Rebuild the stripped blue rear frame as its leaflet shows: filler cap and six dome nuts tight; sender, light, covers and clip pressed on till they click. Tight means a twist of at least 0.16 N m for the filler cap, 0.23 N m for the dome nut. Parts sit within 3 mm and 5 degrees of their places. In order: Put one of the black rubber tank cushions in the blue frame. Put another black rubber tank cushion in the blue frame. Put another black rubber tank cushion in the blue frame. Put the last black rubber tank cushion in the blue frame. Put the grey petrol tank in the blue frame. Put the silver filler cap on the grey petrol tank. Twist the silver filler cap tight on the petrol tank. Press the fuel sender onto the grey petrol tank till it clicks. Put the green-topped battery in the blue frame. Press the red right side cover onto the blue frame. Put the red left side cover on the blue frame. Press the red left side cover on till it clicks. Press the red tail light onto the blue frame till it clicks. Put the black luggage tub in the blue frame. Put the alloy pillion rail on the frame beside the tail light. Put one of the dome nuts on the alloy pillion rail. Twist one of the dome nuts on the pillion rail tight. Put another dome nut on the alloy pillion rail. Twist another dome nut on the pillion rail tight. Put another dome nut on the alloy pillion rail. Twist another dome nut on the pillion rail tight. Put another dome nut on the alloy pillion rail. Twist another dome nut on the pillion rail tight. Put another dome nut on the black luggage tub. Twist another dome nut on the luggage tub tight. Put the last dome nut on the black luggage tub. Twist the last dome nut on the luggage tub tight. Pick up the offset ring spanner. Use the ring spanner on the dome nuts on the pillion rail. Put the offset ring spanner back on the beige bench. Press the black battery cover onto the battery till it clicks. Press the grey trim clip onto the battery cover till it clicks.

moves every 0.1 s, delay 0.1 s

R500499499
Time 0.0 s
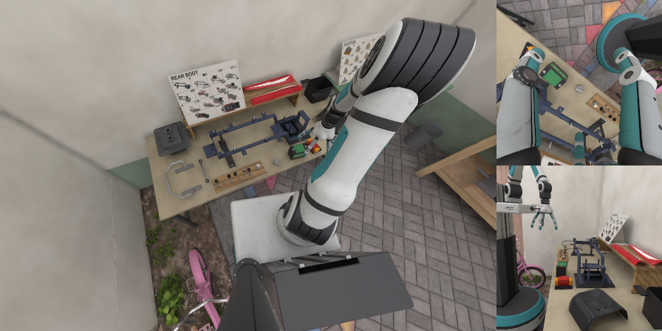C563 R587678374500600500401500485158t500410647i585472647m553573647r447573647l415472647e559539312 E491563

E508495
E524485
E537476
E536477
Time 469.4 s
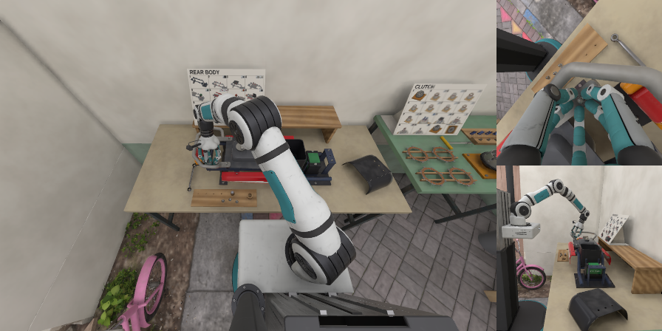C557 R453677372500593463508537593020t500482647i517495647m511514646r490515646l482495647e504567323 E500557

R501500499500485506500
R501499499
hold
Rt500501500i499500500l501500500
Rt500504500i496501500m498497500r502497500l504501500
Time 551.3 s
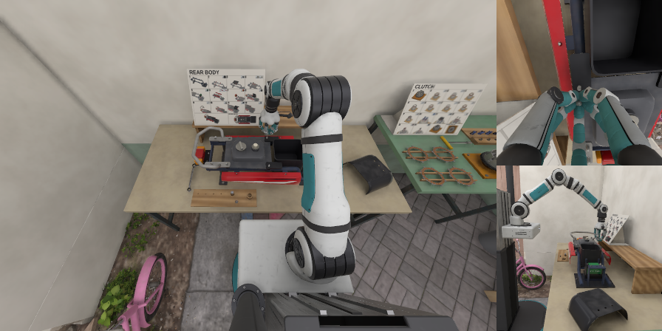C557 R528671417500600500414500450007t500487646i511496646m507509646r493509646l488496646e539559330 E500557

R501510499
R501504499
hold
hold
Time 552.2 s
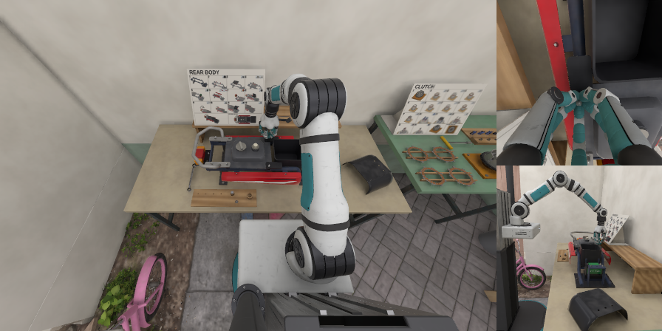C557 R529677417500600500414500450007t500488646i511496646m507509646r493509646l488495646e539560331 E500557

R501503499
R501503499
R501499499
hold
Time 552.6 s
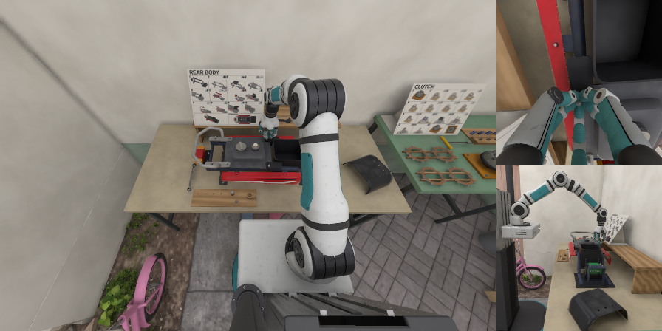C557 R529677418499600500414500450007t500487646i511496646m507509646r493509646l489495646e538561331 E500557

hold
hold
hold
hold
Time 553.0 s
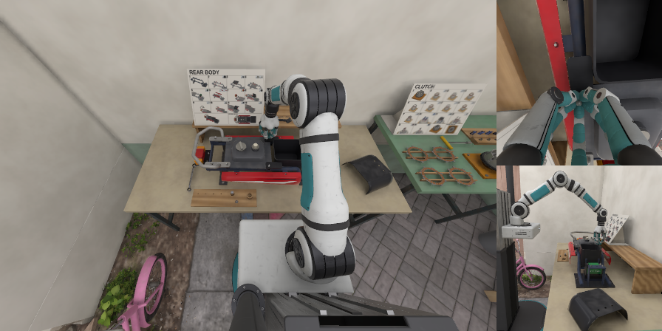C557 R529677417499600500414500450007t500487646i511496646m507509646r493509646l489495646e539560331 E500557

hold
R500500499
R499500499
R499500499t500513493i484503490r507490493l513502493
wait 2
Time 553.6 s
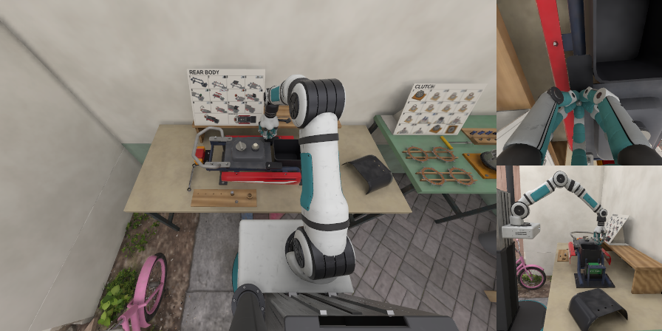C557 R528677417500600500414500450008t500488646i511496646m507509646r493509646l488495646e538561331 E500557

hold
R503499498
R505500498
hold
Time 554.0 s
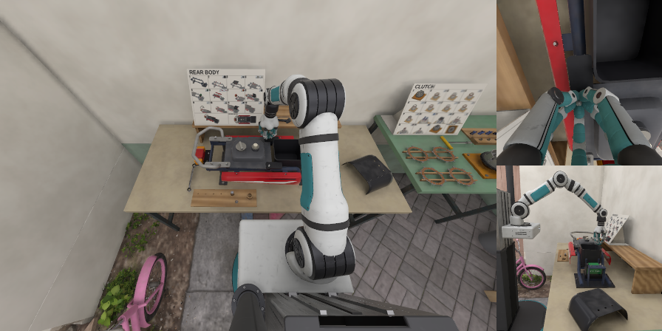C557 R528677417500600500414500450008t500488646i511495646m507509646r493509646l488495646e538560331 E500557

hold
hold
R502500498
Rt500512492i484505490r506488493l514502492
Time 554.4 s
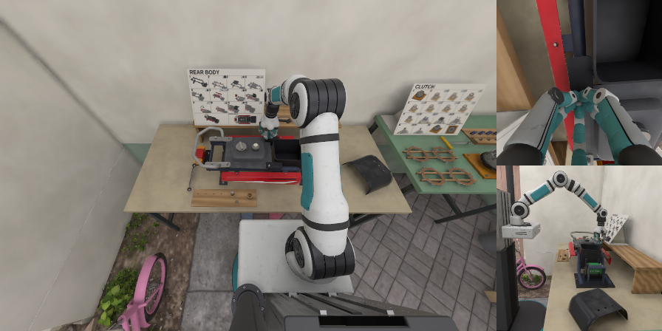C557 R529677417499600500414500450008t500488646i510495646m507509646r493510647l488495646e539560331 E500557

R501501497
hold
hold
R502499497
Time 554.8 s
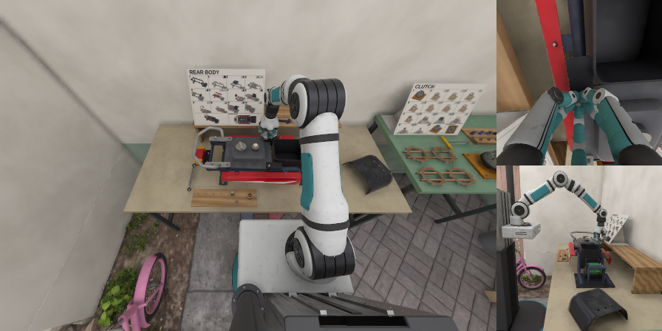C557 R529678417499600500414500450008t500488646i509496645m507509646r492510647l487495646e539560331 E500557

Ri486505491m495490494r508487492
hold
hold
hold
R502500498
hold
Rt500512493i487504492r508487491l516503491
hold
hold
R501499499500500500500
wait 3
R502499498500501500500t500507496i492503495m497494496r505492495l510502494
R502500497500502500500t500501499i499501499m499499499r501499499l502500499
Rt500499500i501500500m500501500r500501500l499500500
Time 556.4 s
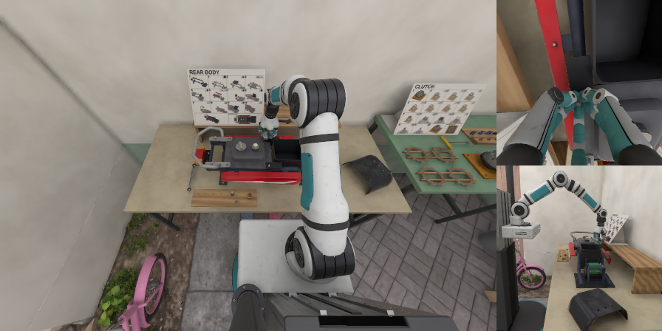C557 R529678417499600501413500451008t500488646i510495646m507509646r492510647l487495646e539560331 E500557

Rm501500500
Rt500499500i501500500m501500500r500500499
Ri501499500m501501500r500500499l500500499
R501499499500499499500t500498500i503499500m502502500r499502499l499499499
R501498500m502502500r499502500l499499499
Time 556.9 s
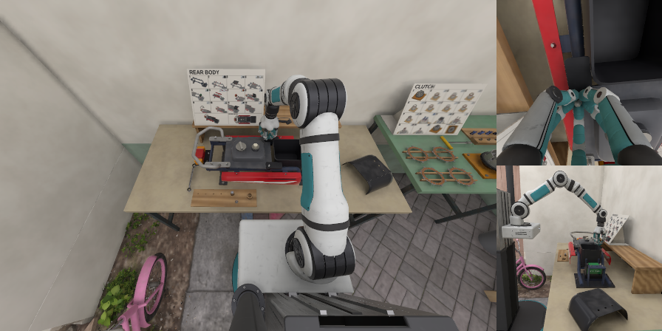C557 R529678417499600500413500451012t500486646i512495646m508510646r490512647l484495647e539560331 E500557

R500498500500499500500r499502500l499499499
R500498500499499500500m501501500r499501500
Rt500499500i502500500m501502500l500500501
hold
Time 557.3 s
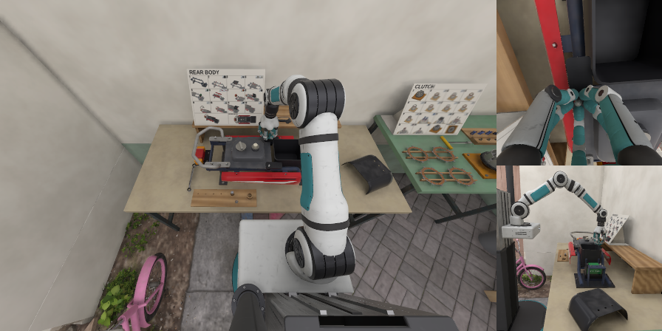C557 R529678417500600499413500450016t500484646i514494646m509512646r489514647l483494646e538561331 E500557

Rt500499500
Ri502500501l501501500
Rt500501501i500501501m499499501r502499500l502501500
Rt500504501i497502501m497497501r504496500l505502500
Rt500505500i495502500m497496500l505502500
Rt500506499i494502499m496495499r503495499l506502499
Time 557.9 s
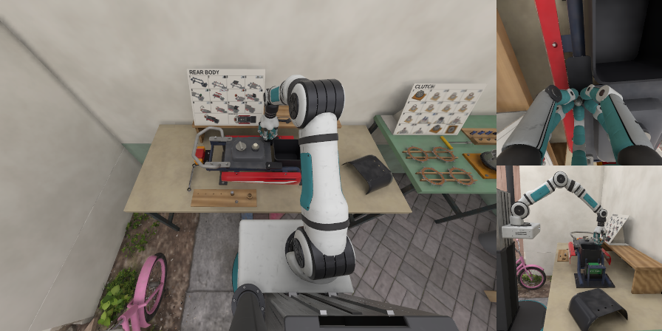C557 R528678417500600499413500450013t500486647i515495647m509512647r491512647l485495648e538561331 E500557

Rt500501499i494502499m496495499r501499499l501500498
Ri495502499m499499499l500500498
R501499499t500504498i497501498m498497498r503496498l506502497
Rt500508497i492503495m495492495r506491495l512504495
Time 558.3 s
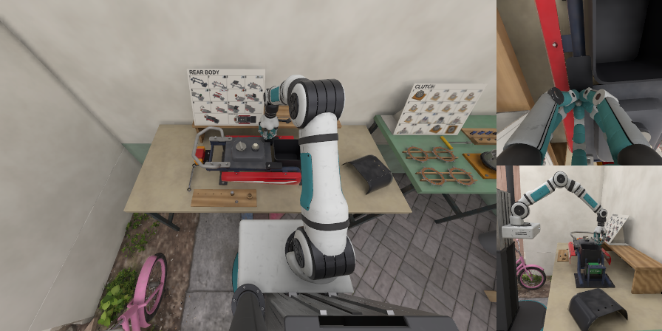C557 R528678417500600499413500450011t500486647i511497647m507510647r492511647l485495647e538561331 E500557

R501499499501503500500t500510495i489503492m494490493r508489493l515505493
R501499499501521500500i489503493l513504493
R500498499500541500500m493490493
R500498499500551500500t500509495i489503493r507488492l515503492
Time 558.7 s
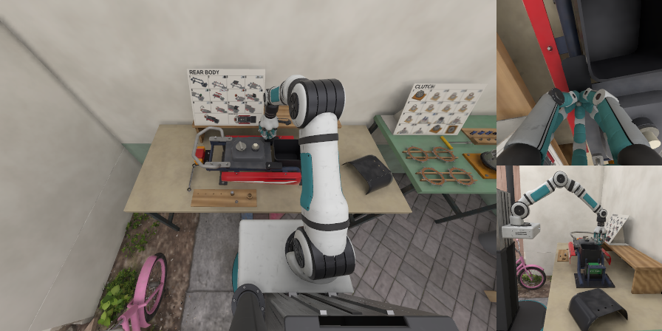C557 R528678417500600500405500469007t500489647i510497646m507508646r494511647l487497647e538561331 E500557

R501498499500553500500t500510495i488505492m490490492r506486492l517503491
R501498499500554500500t500511494i486506491m489489491r506485491l518503490
R501498499500555500500m488489491
R501498499500555500500r506484490l518502490
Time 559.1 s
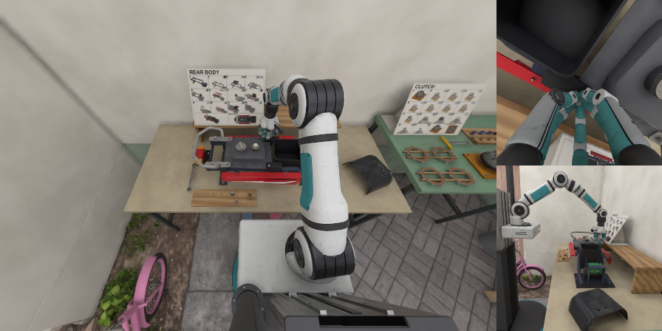C557 R528678417500600500411501545007t500489647i510496646m508508646r495511647l487497647e538561331 E500557

R502498499500554500500i487506491
R502499499500554500500
R502499499501555500500
R502498498501555500500r505483490
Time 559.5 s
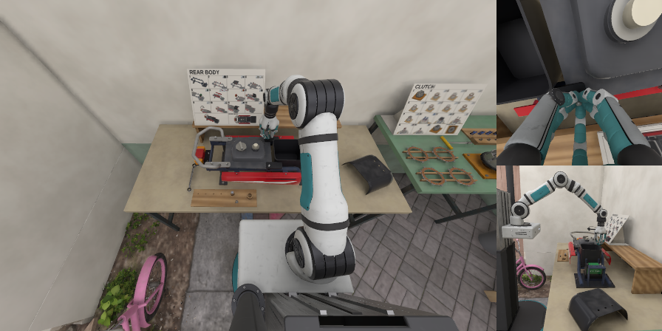C557 R528678417500600500471500596007t500489647i510496646m508508647r495511647l488496647e538561331 E500557

R502498498500554500500
R502499498500554500500m487489490
R502499498500555500500
R502498498500555500500
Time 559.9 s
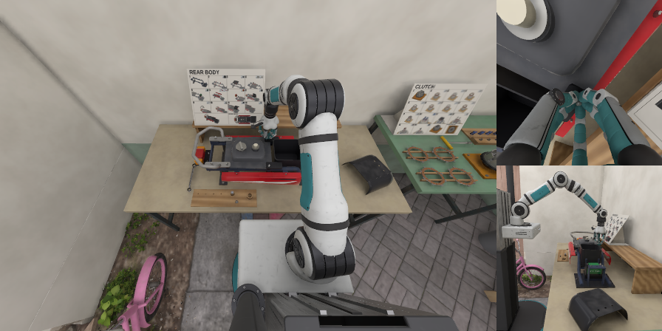C557 R528678417501600500548500587007t500489647i510496646m507508647r495511647l488496647e538561331 E500557

R502499498500555500500i487507492r504483491l518502490
R502499497500554500500
R502498497500554500500
R502499497500555500500
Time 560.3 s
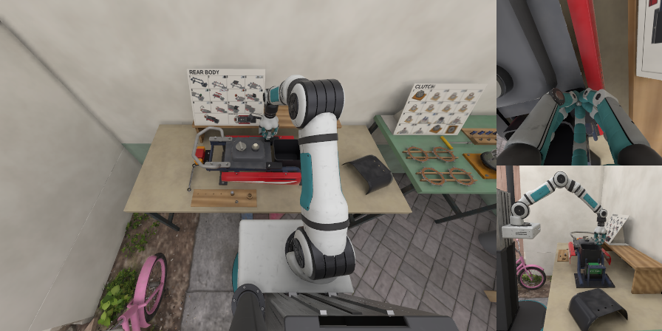C557 R528678417500600500597500526007t500489647i510497647m507508647r494510647l488496647e538561331 E500557

R502499497500555500500
R502499497500554500500
R501499497500554500500t501512493m487490490r504483490l518503489
R501499497500555500500
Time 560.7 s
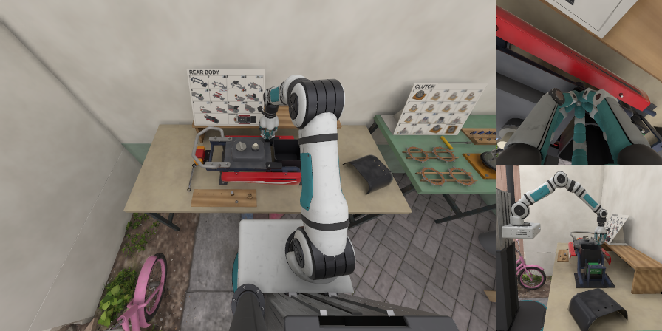C557 R528678417500600500580500440007t500488647i510497647m507508646r494510647l488495647e538561331 E500557

R501499497500554500500
R501499497500538500500
R500499497500517500500
hold
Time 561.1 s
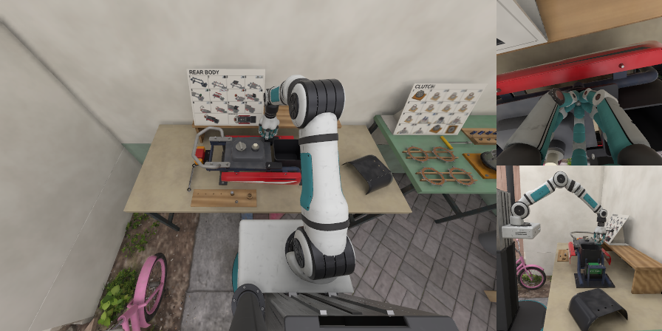C557 R529678417500600500538500407007t500488647i510497646m506508646r493509647l488494648e538561331 E500557

hold
R501499499500500500500t501512493i488505492l518505489
hold
hold
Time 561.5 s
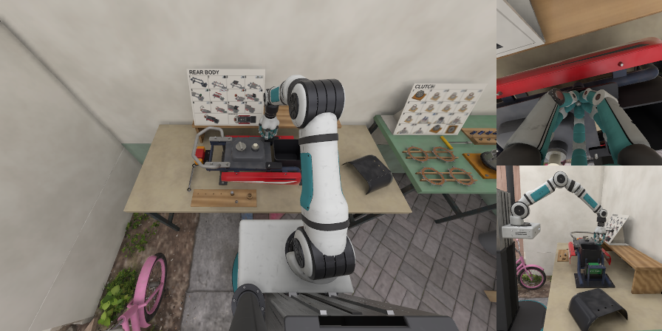C557 R529678417500600500536500407007t500488647i510497646m506508646r493510647l487495648e538561331 E500557

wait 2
R500498498t500506497i494502497m494495496r503491496l510502495
R500498497500499500500t500499500i499500500m500499500r500499500l501500500
R500497497i501500500m500501500r500501500l499500500
R500497498499499500500r499501499
R500497498499499500500t500500499i500501499m500501499l499500499
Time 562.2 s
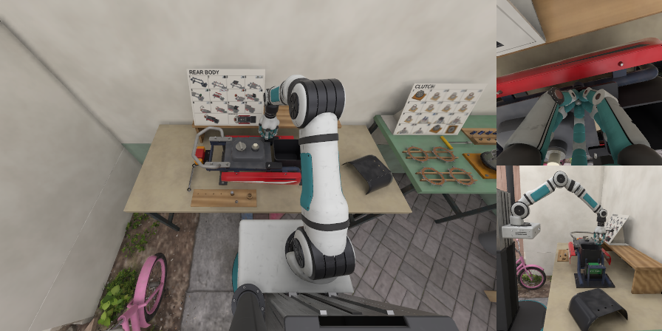C557 R528678417500600500537500407010t500486648i512496647m507509647r493510647l486494648e538560331 E500557

R500497499500495500500i500500499r499501500
R501497499501478500500t500497499i504499499m503504499r497504500l496499500
R501498499500459501500t500496499i505498499m503504500l496499500
R501499499500449501500r498503500l498500499
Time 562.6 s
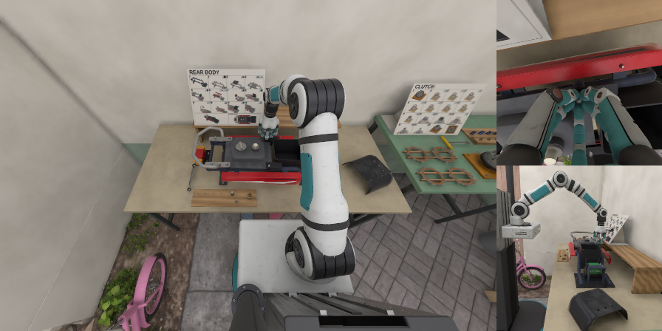C557 R528677417501600500550500413013t500485647i513496647m508511646r491512647l485494647e538560331 E500557

R501500499500448500500t500499500i502499500
R501499499500448500500
R501499499500448500500
R501499499500448500500
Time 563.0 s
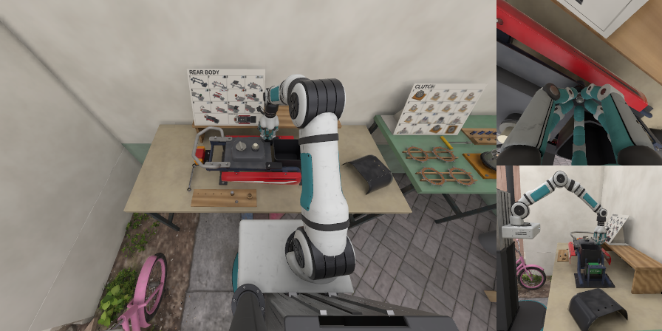C557 R528677417500600500596500471020t500482647i517494646m510514646r489515647l483494647e538560331 E500557

R501499499500448500500
R501499499500448501500
R501499499500448501500
R501499499500448500500
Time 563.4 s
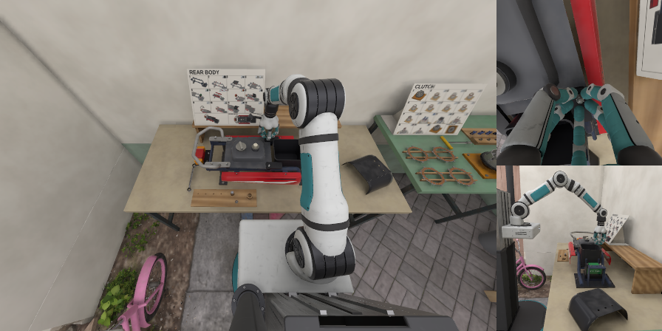C557 R528677417500600500589500546020t500482647i517494646m510514646r489515647l483494646e538560331 E500557

R501499499500448500500
R501499499500448500500
R501499499500448500500
R501499499500447500500
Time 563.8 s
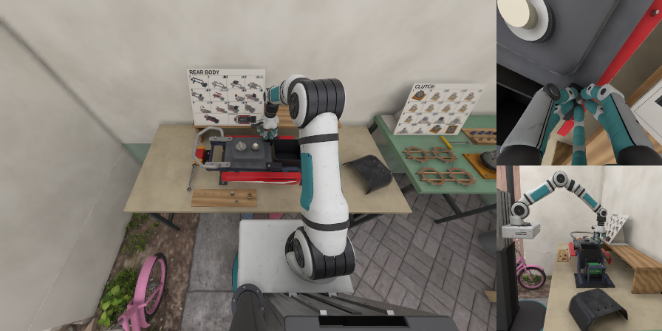C557 R528677417500600500523500597020t500482647i517494646m510514646r489515647l483494646e538560331 E500557

R501499499500447500500
R501499499500448500500
R501499499500448500500
R501499499500448500500
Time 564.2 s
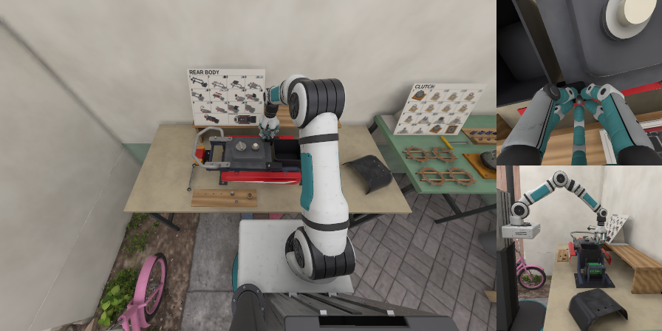C557 R528677417500600500457500590020t500482647i517494646m510514646r489515647l483494646e538560331 E500557

R501499499500448500500
R501499499500448500500
R501499499500448500500
R501499499500448500500
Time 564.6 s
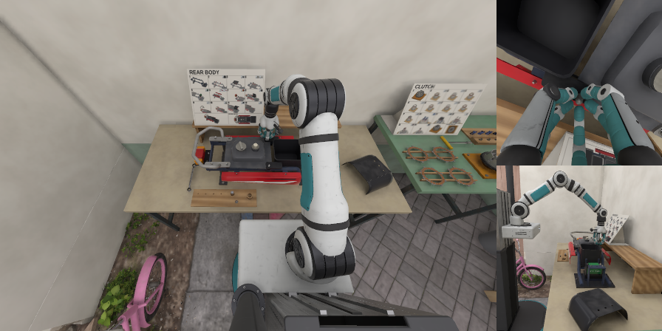C557 R528677417500600500406500535020t500482647i517494646m510514646r489515647l483494646e538560331 E500557

R501498499500448500500
R501498499500448500500
R501499499500448500500
R501499499500448500500
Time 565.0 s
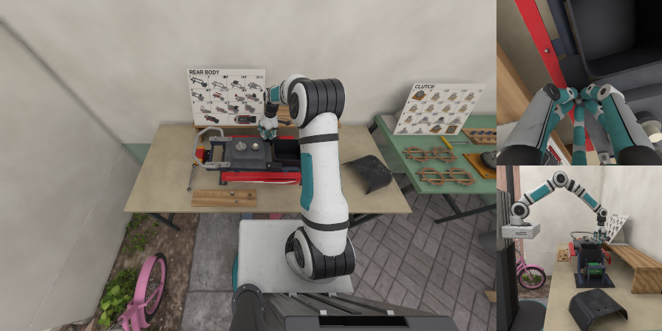C557 R528677417500600500408500460020t500482647i517494646m510514646r489515647l483494646e538560331 E500557

R501500499500448500500
R501501499500448500500
R501502499500454501500
R501501499500473501500
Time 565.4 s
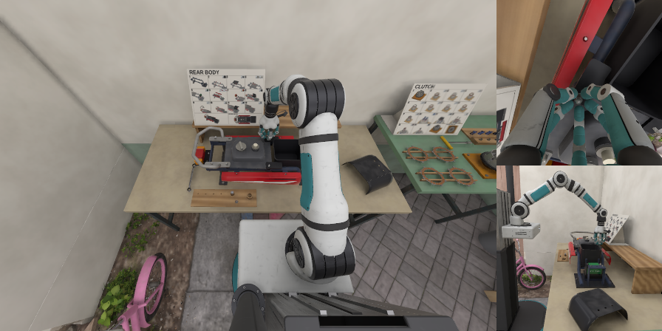C557 R528677417501600500462500407020t500482647i517494646m510514646r489515647l483494646e538561331 E500557

R501500499500491500500
hold
hold
Rt500503500i499501500m499498500r502498500l502501500
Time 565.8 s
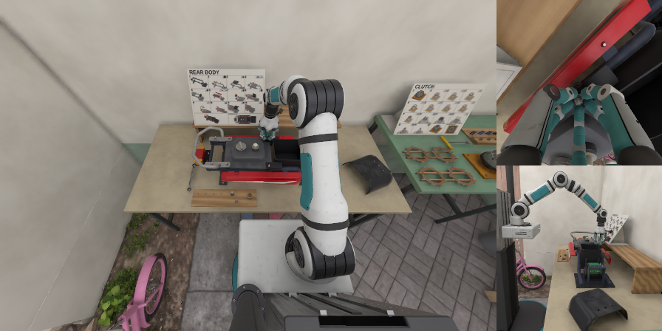C557 R528678417500600500486500401020t500482647i517494646m510514646r489515647l483494646e538561331 E500557

Rt500505500i496501500m497496500r503496500l504502500
Rt500505500r503496500l504502500
Rt500505500i496501500m497496500r503495500l505502500
Rt500500499i496502500m497496500r503495500l505501500
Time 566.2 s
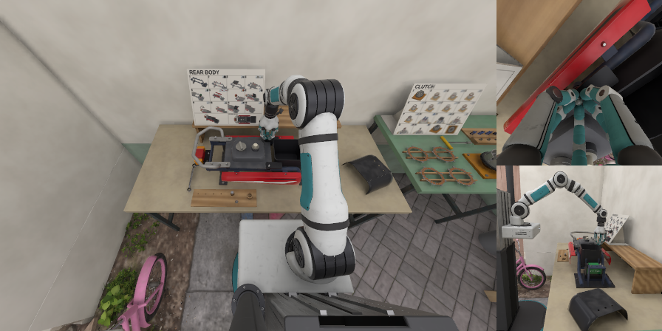C557 R528678417500600500485500401013t500486647i515495646m508511647r491512647l486496647e538561331 E500557

Rt500500499i496502500m500500499r501499499l501500499
Rt500503499i499501499m498498498r502497498l503501498
Rt500508497i493502496m495493495r505493495l508503495
Rt500510495i490503493m492490493r508489493l512504493
Rm493490494
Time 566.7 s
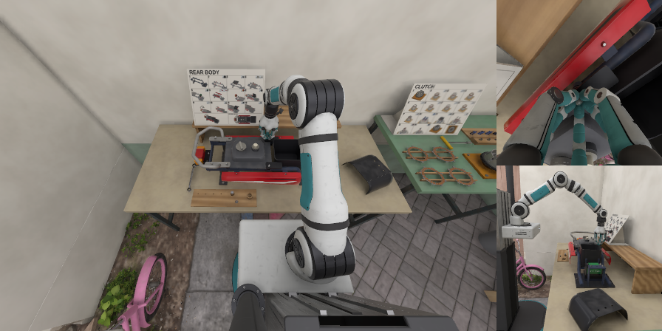C557 R528678417500600500485500401008t500487647i512496646m507510646r493510647l488496646e538561331 E500557

R501499498500506500500i490503494
R501498498500526500500t500508496
R501498499500543500500t500509496i490504494r508490493l511504494
R501499499500551500500t500510495i488505493m492489492r508489492l513504493
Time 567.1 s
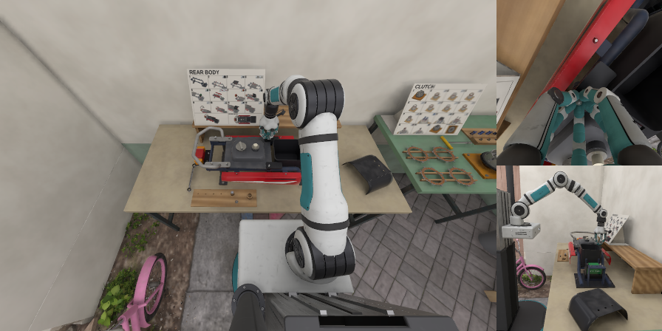C557 R528678417500600499453500412008t500487647i512495646m507509647r493509647l488496646e538561331 E500557

R502499499501552500500t500512494i487505492m491488491r509488491l514505492
R502499498500552500500t500512493i486505491m490487490r510487490l515504491
R502499498500552500500
R502499498500553500500
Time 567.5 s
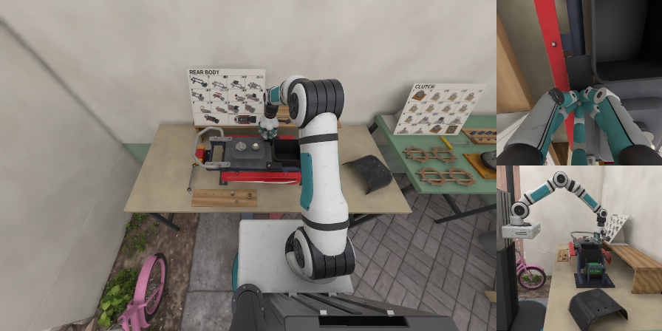C557 R528678417500600500408500460007t500488647i512496646m507509647r493509647l488497646e538561331 E500557

R501499498500552500500
R501499498500552500500
R502499498500552500500
R502499498499552500500
